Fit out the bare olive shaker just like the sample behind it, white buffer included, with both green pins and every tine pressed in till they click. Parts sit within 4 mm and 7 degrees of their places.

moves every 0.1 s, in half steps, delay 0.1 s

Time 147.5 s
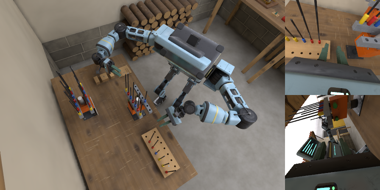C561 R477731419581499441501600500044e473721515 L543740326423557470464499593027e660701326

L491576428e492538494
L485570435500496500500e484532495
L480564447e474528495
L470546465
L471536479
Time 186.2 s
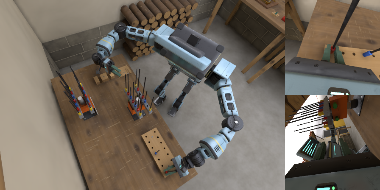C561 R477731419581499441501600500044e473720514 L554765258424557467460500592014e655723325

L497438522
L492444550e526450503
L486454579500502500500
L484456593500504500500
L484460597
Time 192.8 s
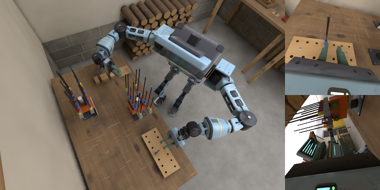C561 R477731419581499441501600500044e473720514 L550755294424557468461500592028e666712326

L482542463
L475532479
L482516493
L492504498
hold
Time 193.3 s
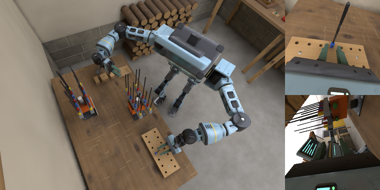C561 R477731419581499441501600500044e473720514 L545762289424557467460500592028e660714325

hold
L488510495
L473522489
L467526487
L471522487
L484512493
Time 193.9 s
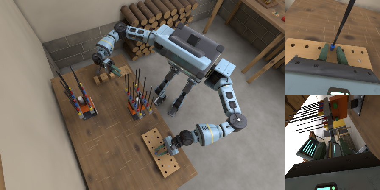C561 R477731419581499441501600500044e473720514 L540766286424557467460500592028e653716324

hold
hold
L500500500500500500472
hold
hold
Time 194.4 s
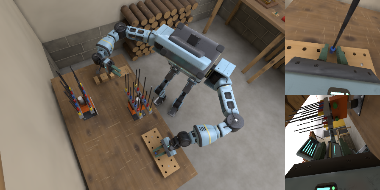C561 R477731419581499441501600500044e473720514 L539767286424557467460500592020e652717324

hold
L500496500
L500478500
L500456500e502474500
L500440506e508464502
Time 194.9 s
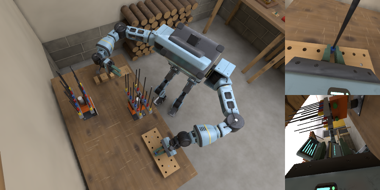C561 R477731419581499441501600500044e473720514 L539764286424557467460500592014e653714324

L501436518e514464503
L502436544500502500500
L503438570
L504442584500504500500
L504442586
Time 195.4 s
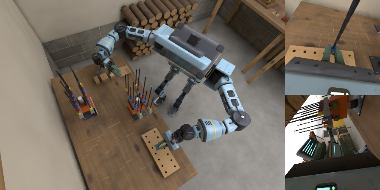C561 R477731419581499441501600500044e473720514 L539749295424556468461500592014e656708325

L502442586500504498500e508468506
L502444586e502466506
L502444588502504500500e502468506
L502444586502504500500e500468506
L500442586500504500500e488460509
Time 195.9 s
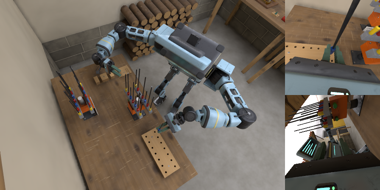C561 R477731419581499441501600500044e473720514 L540732320423557470464500593014e659699327

L498448588
L488456591500504500500
L476464593
L464476594500504498500e434462511
L456484592500504498500e425462515
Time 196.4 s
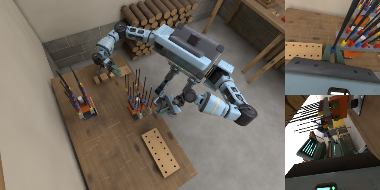C561 R477731419581499441501600500044e473720514 L538720342422557472466500594014e652691328

L452490590500504500500e417470520
L450490590e415472524
L450490590500504500500e411472532
L450492586e413486530
L445498559e419516520
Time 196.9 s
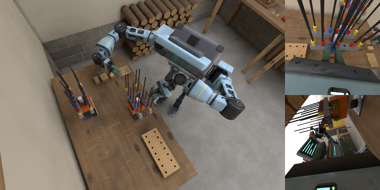C561 R477731419581499442501600500044e473720514 L526717367422557475469500595014e630682335

L439504531502502502500e433522517
L444506507
L458506494
L476504491
L492502496
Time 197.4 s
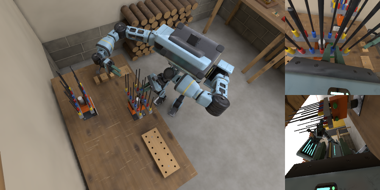C561 R477731419581499441501600500044e473720514 L512718375422557476470500596014e614685339

hold
hold
L500502500
L500506500
L500514500
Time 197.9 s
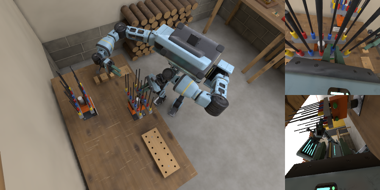C561 R477731419581499441501600500044e473720514 L510718374421557476471500596014e614686339

L500518500500500502500
L500524500
L500528500
L500532502498500498500
L498530502496500496500
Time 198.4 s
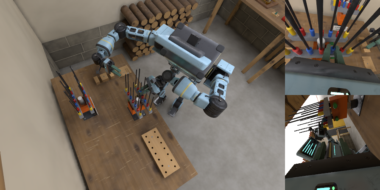C561 R477731419581499441501600500044e473720514 L510723374421556476471499596014e613689338

L500526502
L500522502
L500510500504500496500e500496502
L502498498506500498500e508490500
L502494498e506498498
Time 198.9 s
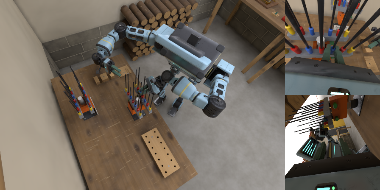C561 R477731419581499441501600500044e473720514 L510725374421556475470501596014e613689339

Le502502498
hold
hold
hold
L500498500500500500510
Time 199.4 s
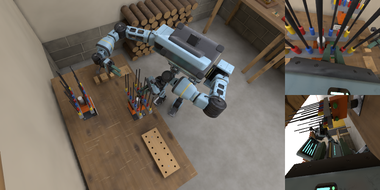C561 R477731419581499441501600500044e473720514 L510724374421557476470500596014e613689338

hold
hold
hold
L508494504
L526482509
L547470512
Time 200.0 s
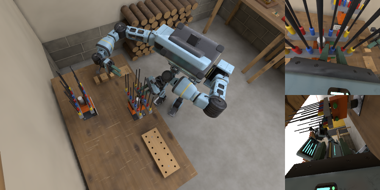C561 R477731419581499441501600500044e473720514 L512723375421557476470500596024e614688338

L563466517e542470494
L575468511500500500503e556470489
L584476492e575484479
L586482464500500500507e593498474
L579488438e607512471
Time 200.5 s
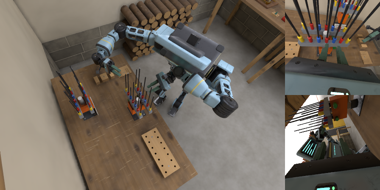C561 R477731419581499441501600499044e473720514 L531715375421556476471500596033e632683334

L571492425500500498507e611524473
L567494423e611530479
L559496431502500500503e600528489
L546496450
L529496467
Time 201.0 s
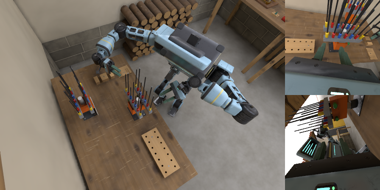C561 R477731419581499441501600500044e473720514 L547713358421556476471499596044e655689329

L513498485
hold
hold
hold
hold
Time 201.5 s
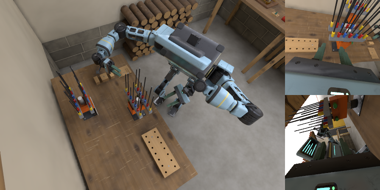C561 R477731419581499441501600500044e473720514 L551713354421556476471499596044e661691329

hold
hold
hold
hold
hold
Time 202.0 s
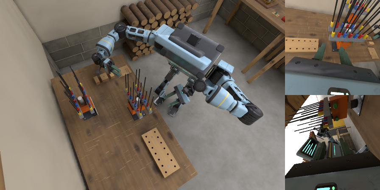C561 R477731419581499441501600500044e473720514 L551713354421556476471499596044e661691329

done
